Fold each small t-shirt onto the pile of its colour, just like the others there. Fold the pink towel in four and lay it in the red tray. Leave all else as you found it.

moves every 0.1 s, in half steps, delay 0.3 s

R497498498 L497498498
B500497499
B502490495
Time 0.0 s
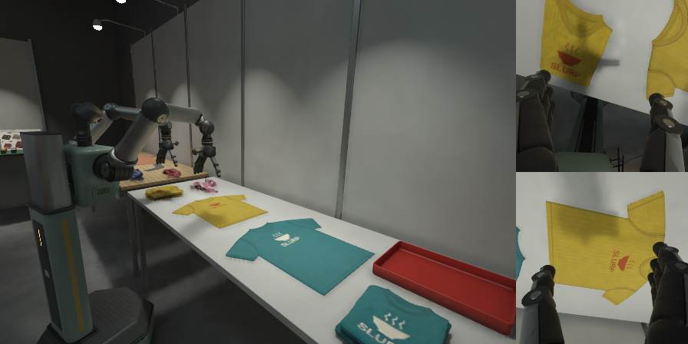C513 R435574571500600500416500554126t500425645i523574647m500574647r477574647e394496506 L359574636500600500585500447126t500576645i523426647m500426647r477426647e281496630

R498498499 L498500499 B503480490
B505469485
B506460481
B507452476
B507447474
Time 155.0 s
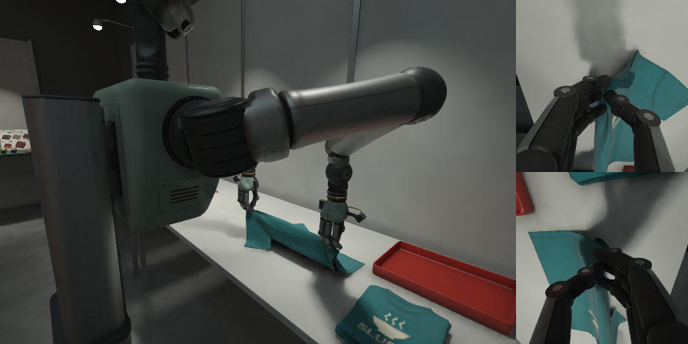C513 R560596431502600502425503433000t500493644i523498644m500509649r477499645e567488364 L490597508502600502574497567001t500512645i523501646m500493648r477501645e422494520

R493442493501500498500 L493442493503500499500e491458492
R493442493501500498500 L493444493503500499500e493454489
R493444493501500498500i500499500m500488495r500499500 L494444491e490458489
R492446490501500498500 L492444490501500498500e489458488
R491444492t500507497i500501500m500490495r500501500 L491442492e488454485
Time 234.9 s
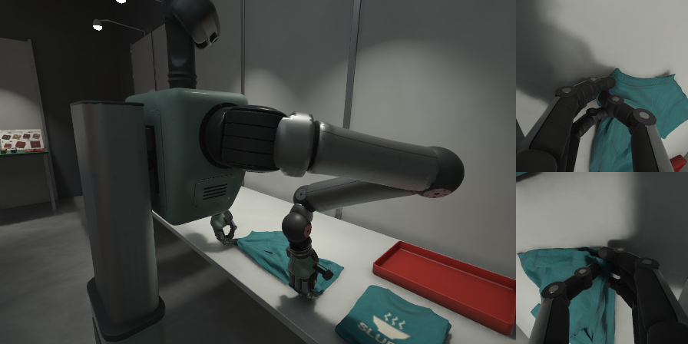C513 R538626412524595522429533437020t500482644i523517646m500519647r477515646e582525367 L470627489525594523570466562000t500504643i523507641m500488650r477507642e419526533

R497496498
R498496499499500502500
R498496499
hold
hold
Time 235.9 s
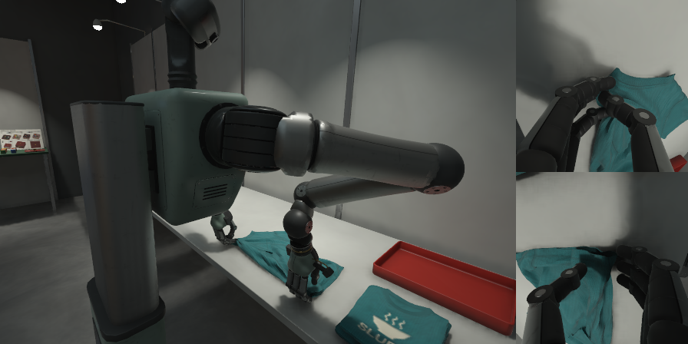C513 R537621412518597517428525436040t500470645i523528647m500528647r477528647e583521366 L470627489525594523570466562000t500504643i523507641m500488650r477507642e419526533

R505472536495502511500
R505478553499504509500
R506480565500506507500
R508484578499504506500e495486553
R508486585497504508500e490486557
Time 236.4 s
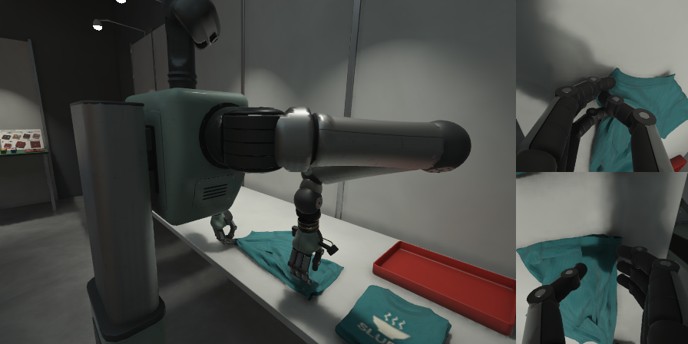C513 R539613418507599509424511435040t500470645i523528647m500528647r477528647e583512368 L470627489525594523570466562000t500504643i523507641m500488650r477507642e419526533

R507488594499504509500e488490561
R506488596500504507500
R506490596500506507500
R504494592500506507500 L499500497
R503496589500504507500
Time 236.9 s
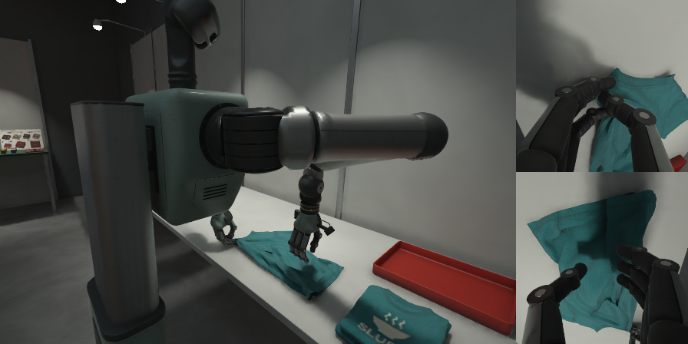C513 R541609442500600507421504439040t500470645i523528647m500528647r477528647e580509384 L470627489525594523570466562000t500504643i523507641m500488650r477507642e419526533

R501496581500504504500
R499500577501504503500
R498504574502504501500
R498508574503506499500
R498512574501506498500
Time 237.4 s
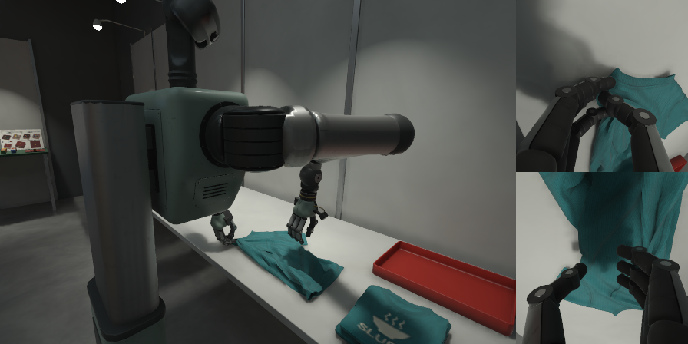C513 R542608466494600506418499442040t500470645i523528647m500528647r477528647e573510401 L470627489525594523570466562000t500504643i523507641m500488650r477507642e419526533

R495518575501504498500
R494520574501504498500
R492522573503506499500
R492526573503506499500
R492530573
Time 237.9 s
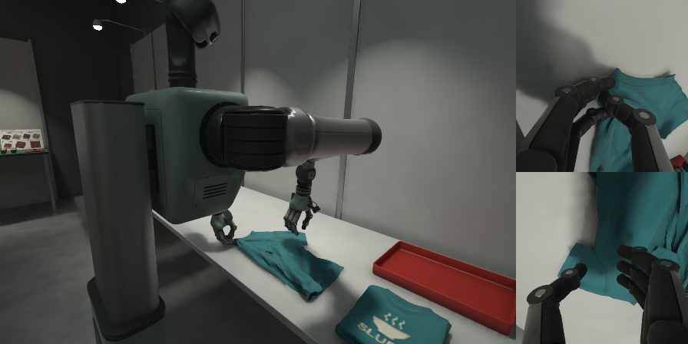C513 R541612487495600506416499446040t500470645i523528647m500528647r477528647e561514418 L470627489525594523570466562000t500504643i523507641m500488650r477507642e419526533

R494530570501504498500
R493526557501506498500
R494518539
R498508518
hold
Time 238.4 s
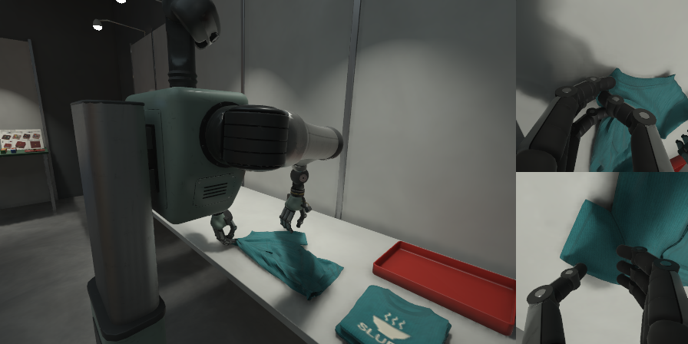C513 R539621509495600507414499450040t500470645i523528647m500528647r477528647e540521434 L470627489525594523570466562000t500504643i523507641m500488650r477507642e419526533

hold
R500498496
hold
R498500496
R499510497
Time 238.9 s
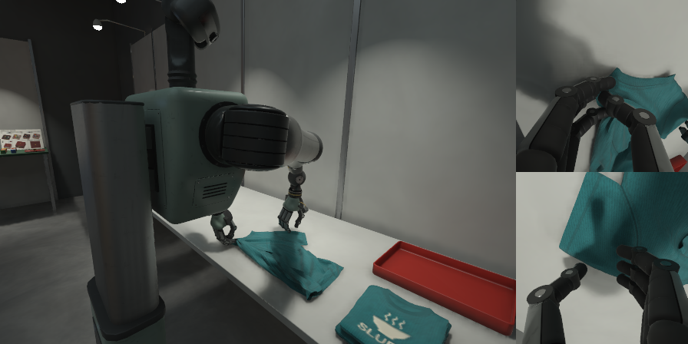C513 R539622511496600507413500450040t500470645i523528647m500528647r477528647e535523437 L470627489525594523570466562000t500504643i523507641m500487650r477507642e419526533

R499522497
R498528496502500501500
R498526496
R500514496
hold
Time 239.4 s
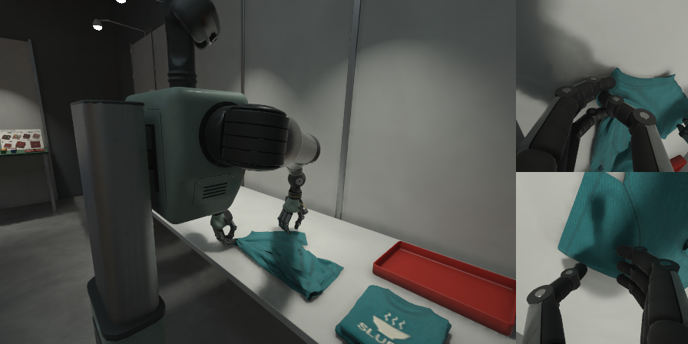C513 R538626512496600507413500450040t500470645i523528647m500528647r477528647e532526437 L470627489525594523570466562000t500503643i523507641m500487650r477507642e419526533

hold
R499498494
hold
R499500494
R499502494
R498504496
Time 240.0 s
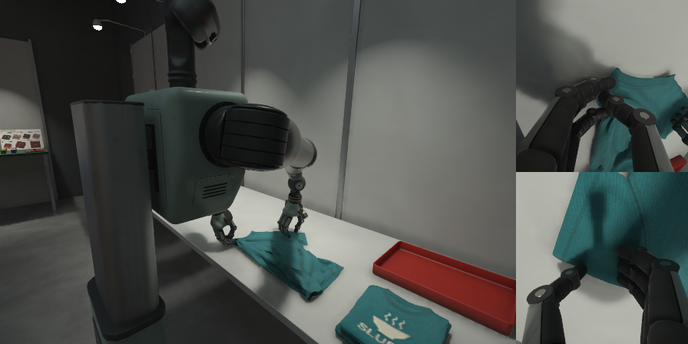C513 R538629512496600508413500450040t500470645i523528647m500528647r477528647e531528438 L470627489525594523570466562000t500503643i523507641m500487650r477507642e419526533

R498504496
R498504496
R499504494i500501500
hold
Ri500502501
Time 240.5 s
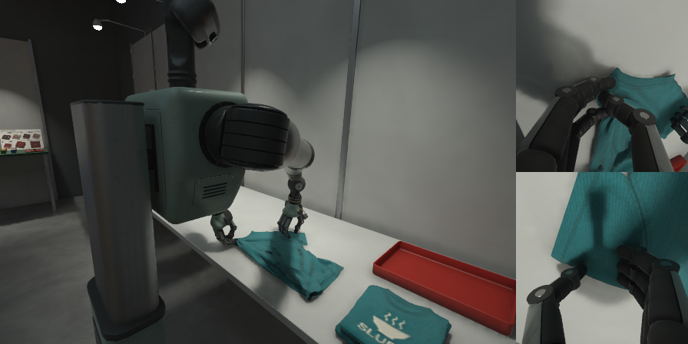C513 R538630512496600508413500450040t500470645i523527646m500528647r477528647e529529438 L470627489525594523570466562000t500503643i523507641m500487650r477507642e419526533

hold
Ri500502501
hold
Ri500503502
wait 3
Ri500502501m500499500r500499500
Rt500504500i500497501m500496500r500495500
Ri500496500m500495500r500494500
Rt500505500i500495500m500495500r500494500
Rt500504500i500495500m500495500r500494500
Rt500504500m500495500r500494500
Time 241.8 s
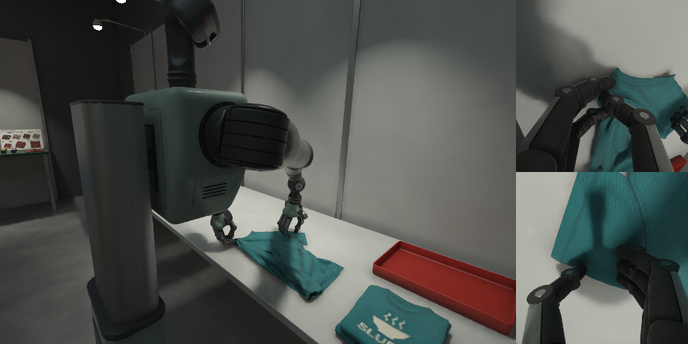C513 R538630512495600507413500450036t500472645i523526646m500526647r477525647e529529438 L470627489525594523570466562000t500503643i523507641m500487650r477507642e419526533

R500504496t500504500i500496501m500495500r500494500
Rt500504500i500496501m500495500r500494500
Rt500504500m500495500r500494500
R502504497t500504501i500496501m500495500r500494500
Rt500504501i500496501m500495500r500494500
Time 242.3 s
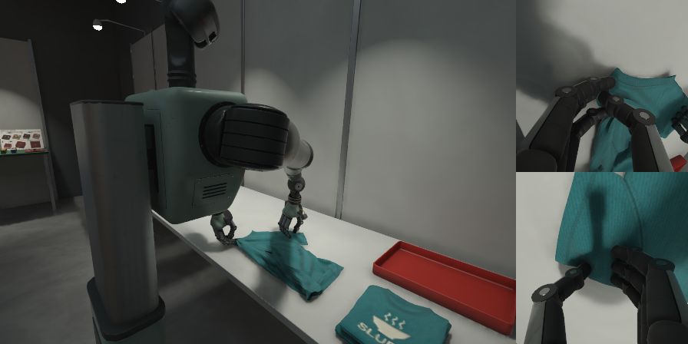C513 R538630512495600507413500450022t500478645i523520646m500518647r477516647e529529438 L470627489525594523570466562000t500503643i523507641m500487650r477507642e419526533

Rt500505500i500496501m500495500r500494500
Rt500506500i500496501m500494500r500494500
R500502496t500506500i500496501m500494500r500494500
Rt500506500i500496501m500494500r500494500
R502504497t500506499i500496500m500494499r500495499
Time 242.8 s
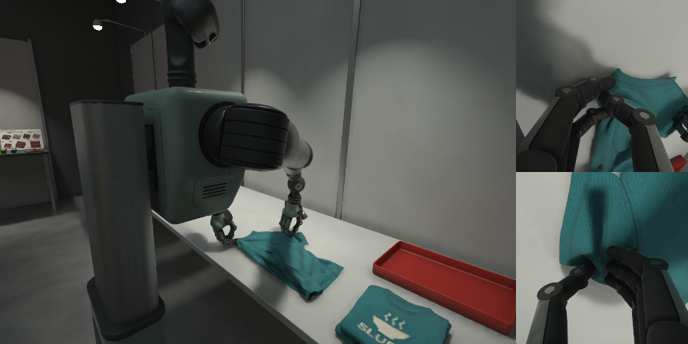C513 R538630512496600507413500450011t500483645i523514646m500512647r477508647e529529438 L470627489525594523570466562000t500503643i523507641m500487650r477507642e419526533

Rt500506499i500495500m500494499
Rt500506499m500493499
R501502494t500501500i500496501m500498499
Rt500501499i500496501
Ri500495500
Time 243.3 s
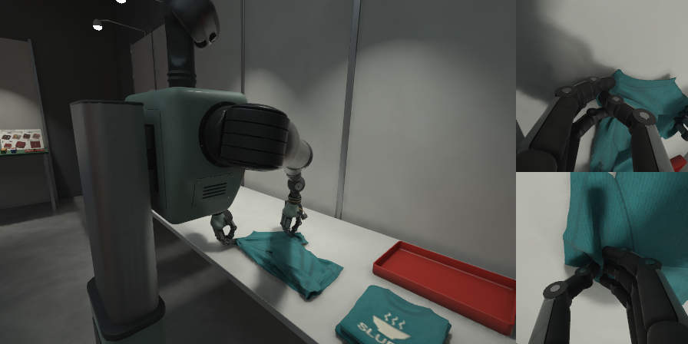C513 R538630512496600507413500450001t500489646i523508646m500507648r477501647e529529438 L470627489525594523570466562000t500503643i523507641m500487650r477508642e419526533

R500504496i500495500
Rt500507497i500498499m500495498r500498499
Rt500515493i500495497m500491496r500493497
Rt500523488i500492495m500487494r500489494
Rt500523487i500492496m500486493
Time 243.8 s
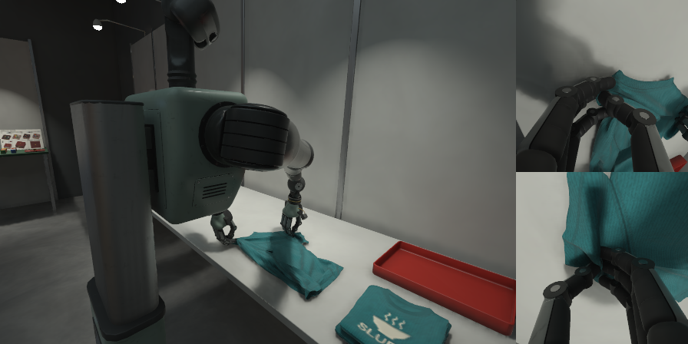C513 R538630512496600507413500450001t500488645i523502646m500507647r477501646e529529438 L470627489525594523570466562000t500503643i523507641m500487650r477508642e419526533

hold
Rt500521488r500498499
R499502494
R499504494m500483494
hold
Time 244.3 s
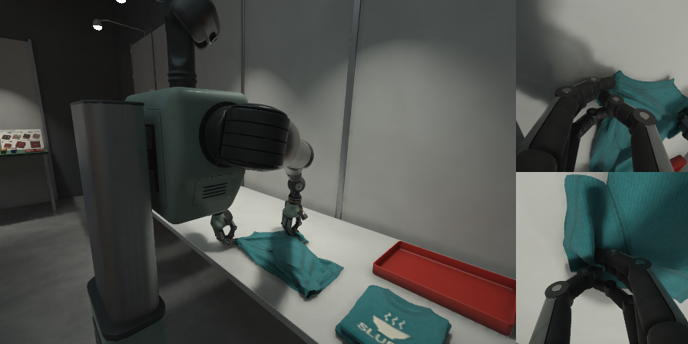C513 R538630512496600508413500450000t500492644i523496642m500510647r477490641e529529438 L470627489525594523570466562000t500503643i523507641m500487650r477508641e419526533

hold
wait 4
R498502492
hold
R499504494
hold
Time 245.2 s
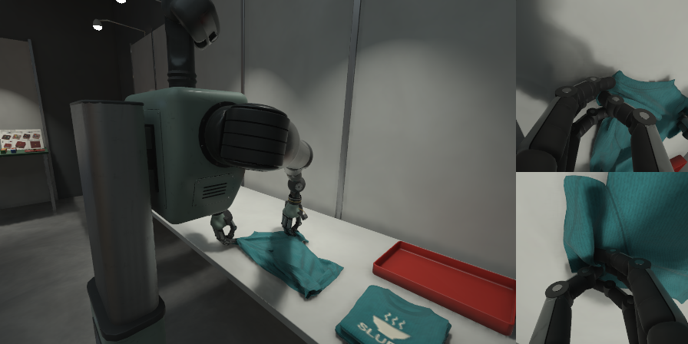C513 R538630512496600508413500450000t500493644i523496642m500510647r477490641e529529438 L470627489525594523570466562000t500503643i523507641m500487650r477508641e419526533

hold
R499502494
hold
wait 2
R504494490 L505486492499500502500
R507482488502498497500 L514474485495500504500
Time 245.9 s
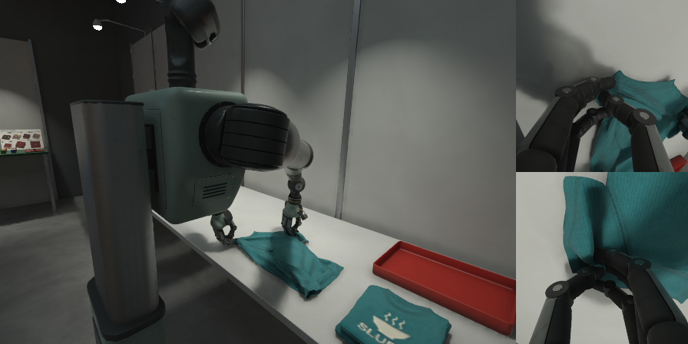C513 R538630512495600508413500450000t500493644i523496642m500510647r477490641e529529438 L470627489525594523570466562000t500503643i523507641m500487650r477508641e419526533

R516468486505496496500 L524460477493500507500
R520456484505494496500t500517490m500480492 L527450472494500510500
R521450482506494494500 L528444470493500512500
R517448485504494493500t500514492 L527444472493500512500e568438493
R515450483504494493500 L525446471491500511500e563424490
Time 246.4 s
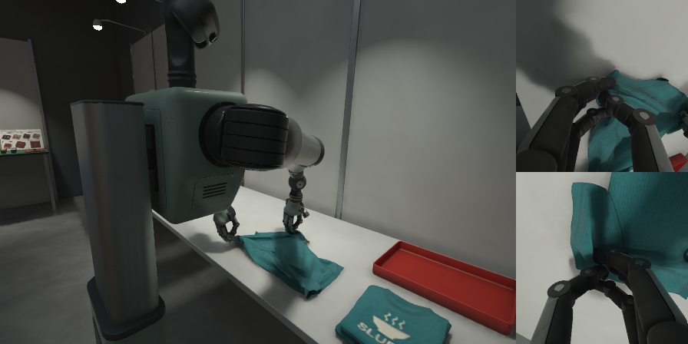C513 R541624511498599510415503448000t500498641i523496642m500513649r477490641e540524434 L474620485521596518572472564000t500503643i523507641m500487650r477508641e432521533

R515452483505494496500 L525446471492500509500e556420483
R519452481503496495500 L526446469495500508500e550424480
R521452482503496495500 L529446469496500507500e542436479
R518454483503494495500 L527448468495500504500e529450480
R518454483503494495500 L527446468495500504500e525442478
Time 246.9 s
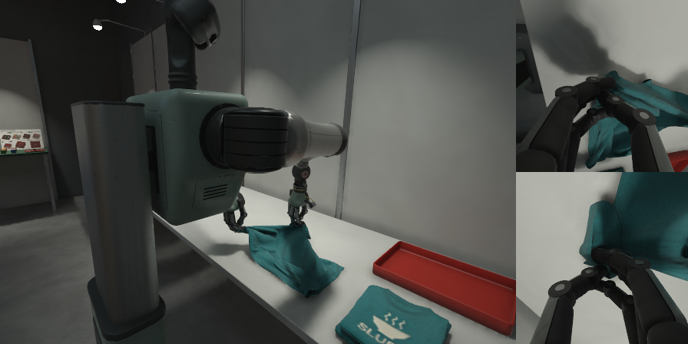C513 R546611507503599514418510444000t500499641i523495642m500513649r477490641e552514427 L481605478512599511574483565000t500503643i523507641m500487650r477508641e448502529

R518452483503494495500 L526446469497500505500e527432472
R519452481502496497500 L526446469497500505500e519440474
R519452481502496497500 L527446468494500506500e511456479
R519454481503494495500 L527446468494500506500
R516452482503494495500 L528446470495500504500
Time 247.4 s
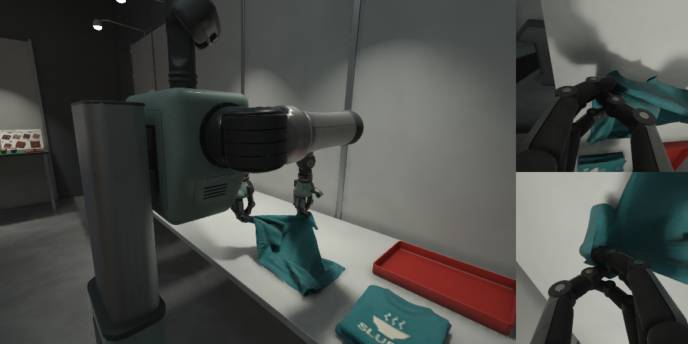C513 R551599503506598517421516441000t500499641i523495642m500513649r477490641e559506421 L489591470508599507574489566000t500503643i523507641m500487650r477508641e456485522

R516452482503494495500 L526448469498500503500
R517450480 L525448468498500503500
R518450478502498497500e510466480 L525446468498500503500
R518452478500498496500e503456483 L527446468
R518450478e502456482 L527448468497500501500
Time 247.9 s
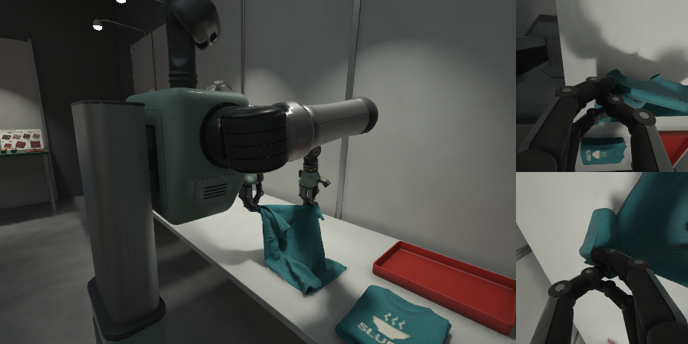C513 R557586499510597520425520438000t500499641i523495642m500513649r477490641e564498414 L496577462504600504575495566000t500503642i523507641m500487650r477508641e460475516

R517450480499500497500e503464480 L525448468496500502500
R518450478500498496500e501462479 L525448468e508466472
R518450478500498496500m500478491e497454479 L525448468499500502500e503450462
R517448477e497458479 L525446468499500502500e499450460
R515448479499500497500 L524444470499500502500e501462465
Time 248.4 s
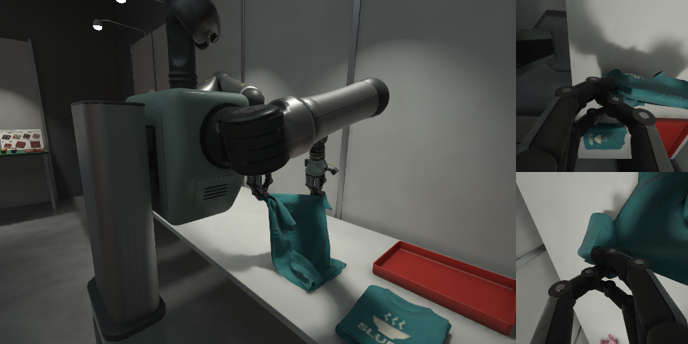C513 R563572493513597521427524436000t500499641i523495642m500513649r477490641e565486407 L505561453502600501575498566000t500503642i523507641m500487650r477508641e462466509

R514448481500498496500 L524446470497500501500e504472472
R512448484500498496500r500499500e493462481 L522446472
R512446484498500496500e484456488 L521446473499500502500
R510444485497502498500e481460493 L519444474
R510444485497502498500e478458493 L519442474e494464461
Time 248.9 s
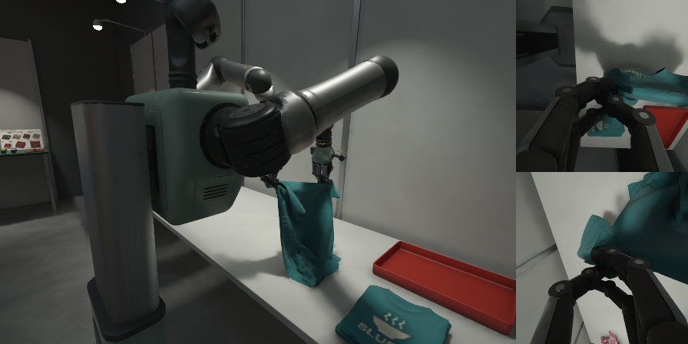C513 R567559488516596521428526436000t500499641i523495642m500513649r477490641e565475401 L511548445501600500575499566000t500503642i523507641m500487650r477508641e462455499

R507444485497500498500e474456493 L519442474e486456454
R507444485498500496500e477462495 L518442476e489462458
R505454489498502496500i500498499e482474498 L514454481e495478471
R504468493e482478503 L510466487
R501484498498500499500 L504482493
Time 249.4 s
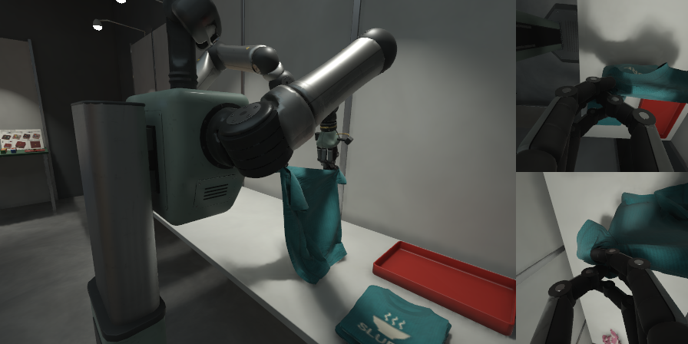C513 R570544485518597519428526436000t500499641i523495642m500513649r477489641e559463397 L517533439500600500575500566000t500503642i523507641m500487650r477508641e460446488

R500492500
hold
hold
hold
hold
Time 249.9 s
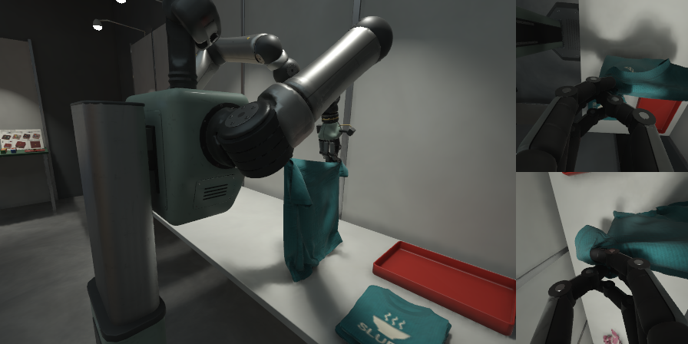C513 R571540484519597517428526436000t500499641i523495642m500513649r477489641e557460397 L518528437500600500575500566000t500503642i523507641m500487650r477508641e460444485

R497500498
hold
R496498500
hold
hold
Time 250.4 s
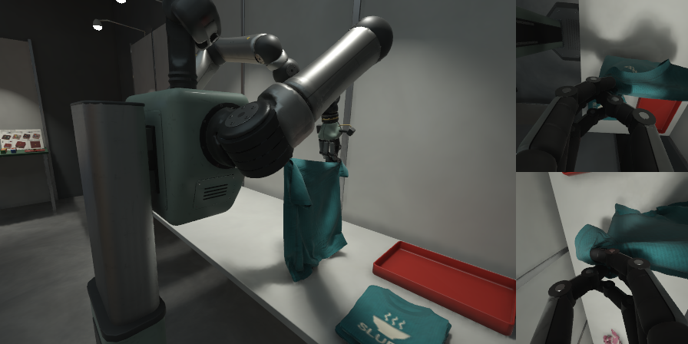C513 R571540484519597517428526436000t500499641i523495642m500513649r477489641e557460397 L518528437500600500575500566000t500503642i523507641m500487650r477508641e460444485

hold
hold
L498498499
R498492499e500496504 L498492499e502496501
R498480499e500482504 L498478499e502482501
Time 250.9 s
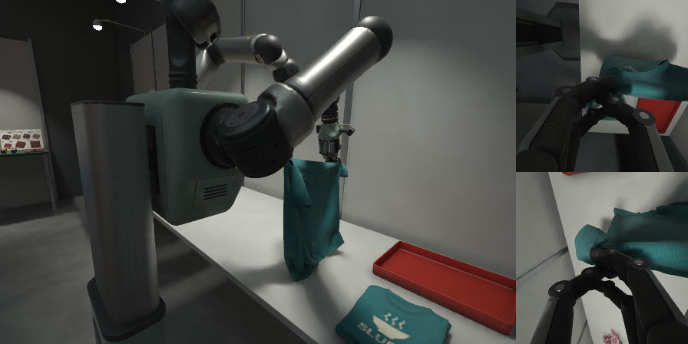C513 R571540484519597517428526436000t500499641i523495642m500513649r477489641e557460397 L518528437500600500575500566000t500503642i523507641m500487650r477508641e460444485

R497464498e500468504 L497464498e501466503
R495450497e498458503 L496452500e498458499
R497444498e495456504 L496446500e497456498
R498452499e497460505 L497452498e498458499
R498456499e499462506 L498456499e500460500
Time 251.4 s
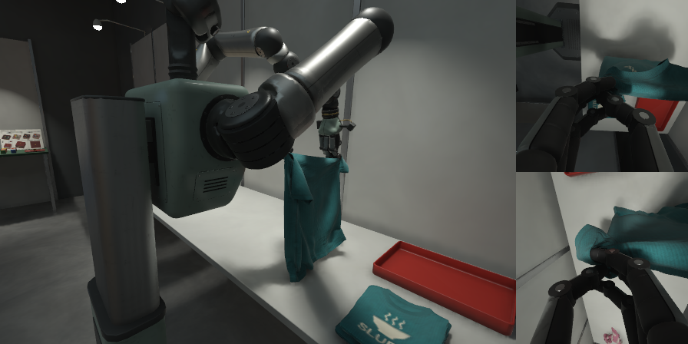C513 R571533484519597517428526436000t500499641i523495642m500513649r477489641e557453396 L518521437500600500575500566000t500503642i523507641m500487650r477508641e460437485

R498460499e500464504 L498460499e502462501
R497462501e500464504 L498462499e503464502
R496460500e501464506 L497462498e503462502
R497462498e501464506 L496462500e503462502
R497468498e504466505 L496468500e504464505
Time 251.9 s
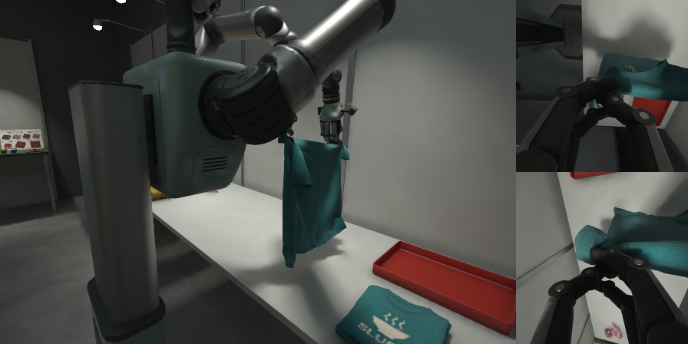C513 R571521484519597517428526436000t500499641i523495642m500513649r477489641e556442396 L519509437500600500575500566000t500503642i523507641m500487650r477508641e459426485

R497484498e503480507 Le507480504
L498496499
hold
hold
hold
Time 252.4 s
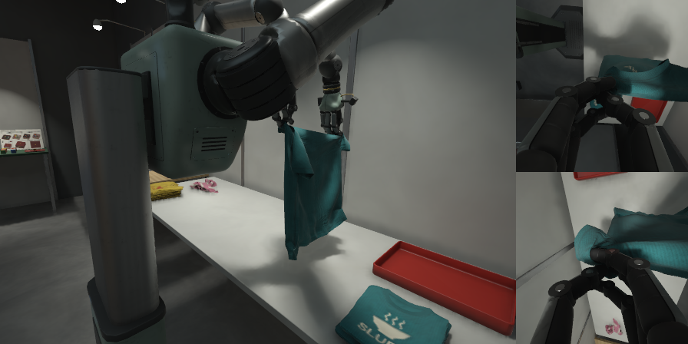C513 R571516484519597517428526436000t500499641i523495642m500513649r477489641e557435397 L518503437500600500575500566000t500503642i523507641m500487650r477508641e460419485

hold
hold
hold
hold
hold
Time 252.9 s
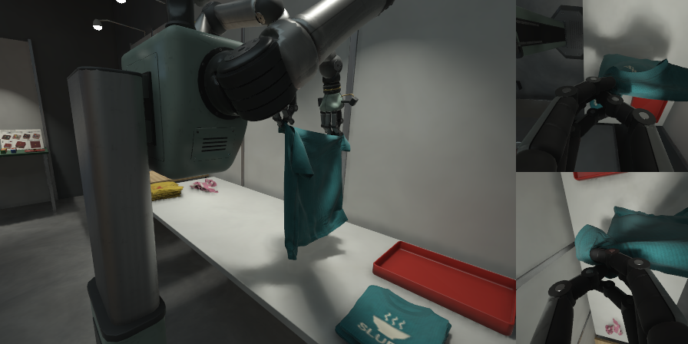C513 R571515484519597517428526436000t500499641i523495642m500513649r477489641e557435397 L518503437500600500575500566000t500503642i523507641m500487650r477508641e460419485

R498498499
hold
hold
hold
hold
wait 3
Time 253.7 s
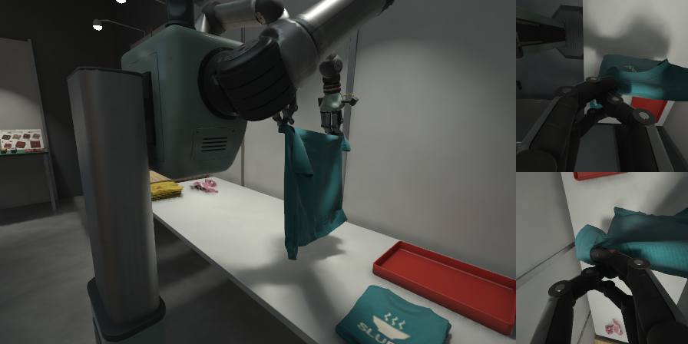C513 R571515484519597517428526436000t500499641i523495642m500513649r477489641e557435397 L518503437500600500575500566000t500503642i523507641m500487650r477508641e460419485

R441526564 L439528563
R402542608 L400544607
R465494537 L467490538e471498520
R549438441 L550438442e543466416
R527484458 L527490458e523492474
R454564535 L453568534e460536579
R474530526 L474526526e481516538
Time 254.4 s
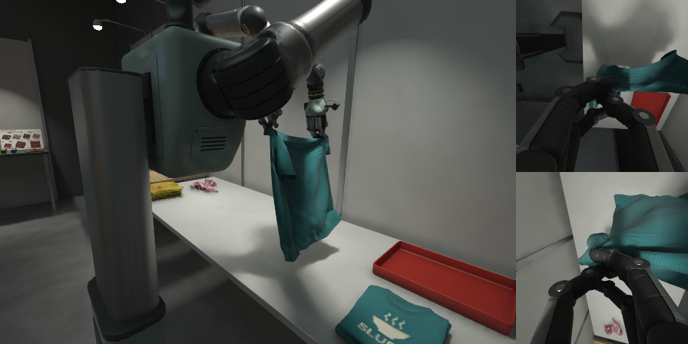C513 R566513491520596517428526436000t500499641i523494642m500514649r477489641e553435402 L513501444501600499575500566000t500502642i523507641m500487650r477508641e455419490

R543440458 L545438458497498498500e539472426
R524462470 L524464470
R447554543 L445556543
R462552535 L463550533
R546478453e532482442 L547476451e554486437
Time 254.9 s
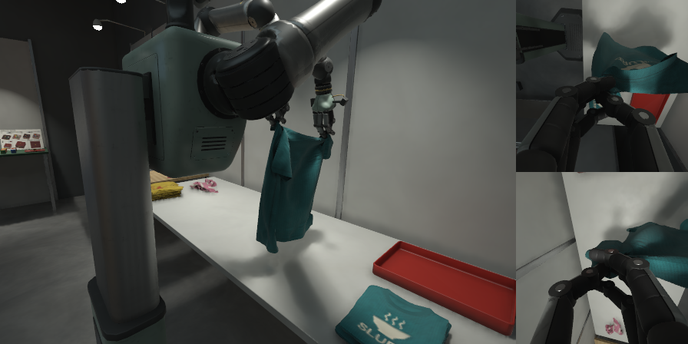C513 R566514490519597518428526436000t500499641i523493641m500514649r477489641e554435402 L513503444500600500574500567000t500502642i523507641m500487650r477508641e455419490

R580446411e542464406 L578448410e567470400
R550468428 L548472426
hold
hold
hold
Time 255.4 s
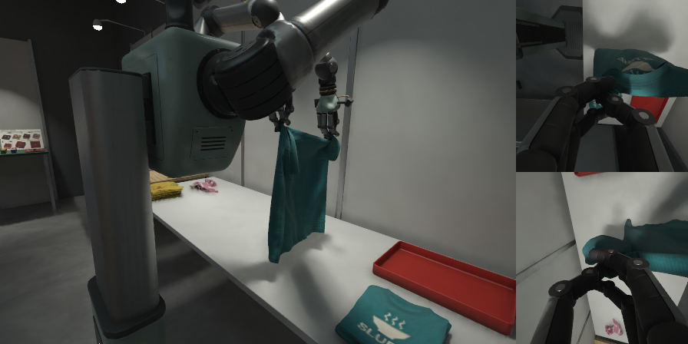C513 R571515483519597518428526436000t500499641i523493641m500514650r477489641e557435396 L519503436500600500575500567000t500502642i523507641m500487650r477508641e460419485

hold
hold
hold
hold
hold
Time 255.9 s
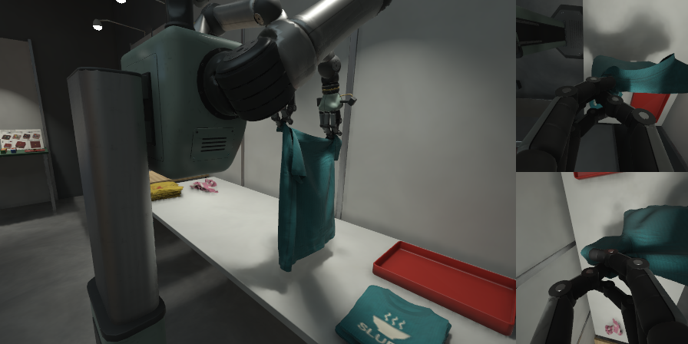C513 R570515485519597517428526436000t500499641i523493641m500514650r477489641e557435397 L518503439500600500574500567000t500502642i523507641m500487650r477508641e460419486

hold
hold
hold
hold
hold
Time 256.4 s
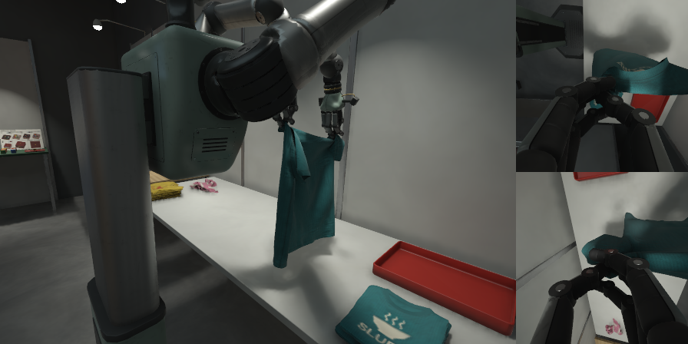C513 R571515484519597517428526436000t500499641i523493641m500514650r477489641e557435396 L518503437500600500575500567000t500502642i523507641m500487650r477508641e460419485

L497498498
hold
L497498501
hold
hold
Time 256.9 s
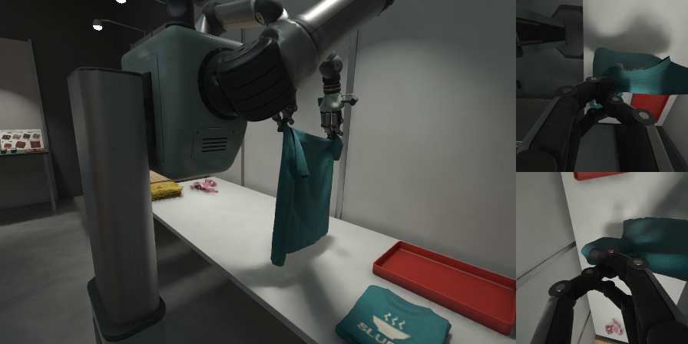C513 R571515484519597517428526436000t500499641i523493641m500514650r477489641e557435397 L518503437500600500575500567000t500502642i523507641m500487650r477508641e460419486

hold
hold
hold
hold
hold
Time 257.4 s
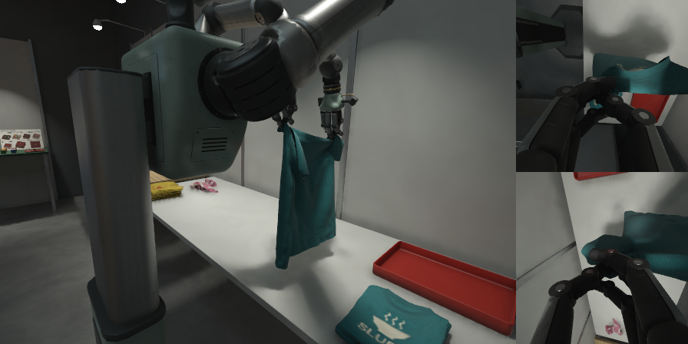C513 R571515484519597517428526436000t500499641i523493641m500514650r477489641e557435397 L518503437500600500575500567000t500502642i523507641m500487650r477508641e460419486

hold
hold
hold
hold
hold
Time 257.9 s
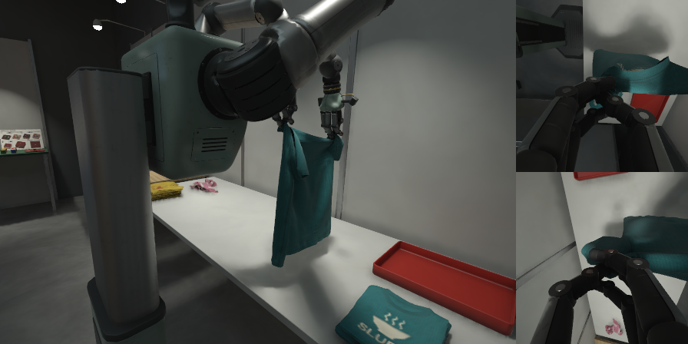C513 R571515484519597517428526436000t500499641i523493641m500514650r477489641e557435397 L518503437500600500575500567000t500502642i523507641m500487650r477508641e460419486

hold
hold
hold
hold
hold
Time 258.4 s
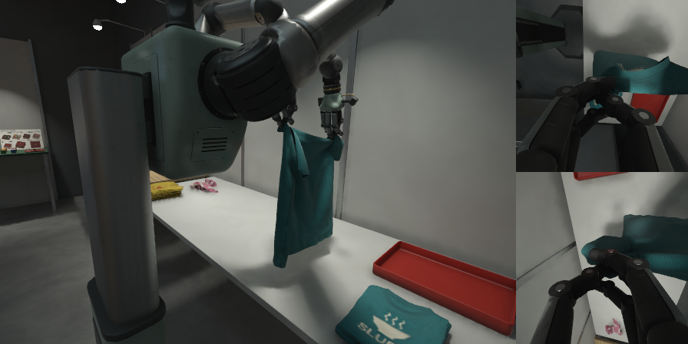C513 R571515484519597517428526436000t500499641i523493641m500514650r477489641e557435397 L518503437500600500575500567000t500502642i523507641m500487650r477508641e460419486

hold
hold
hold
hold
hold
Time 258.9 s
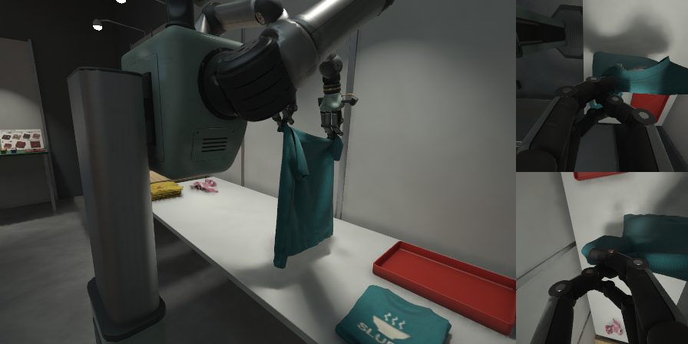C513 R571515484519597517428526436000t500499641i523493641m500514650r477489641e557435397 L518503437500600500575500567000t500502642i523507641m500487650r477508641e460419486

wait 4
R493508503 L493510503
R490522508502500501500 L489522507
R483534515503498502500 L484536514
R480542521505498503500 L478544519
R476544523504498505500 L475546522
